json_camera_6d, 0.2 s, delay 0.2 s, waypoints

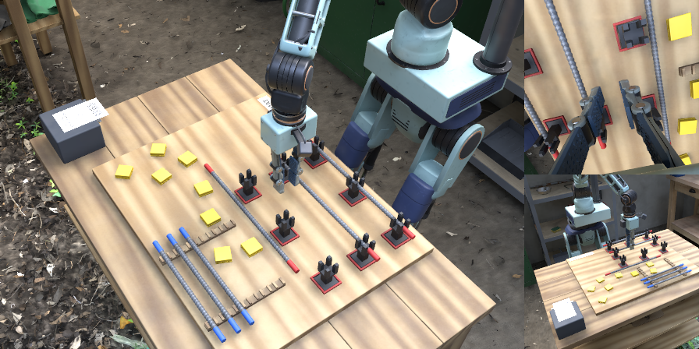R 51 11 1265, 0 68 74, -82 42 -38, 26. Base. Camera 1893, 0 -68 -73
{"arm": {"position": [0.051, 0.011, 1.265], "rotation": [0.569, 0.605, -0.557, -0.822, 0.420, -0.384], "gripper": 0.026}, "base": [0.000, 0.000, 0.000]}

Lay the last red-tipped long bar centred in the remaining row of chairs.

{"arm": {"position": [-0.005, 0.072, 1.251], "rotation": [0.565, 0.608, -0.558, -0.825, 0.414, -0.384], "gripper": 0.026}, "base": [0.000, 0.000, 0.000]}
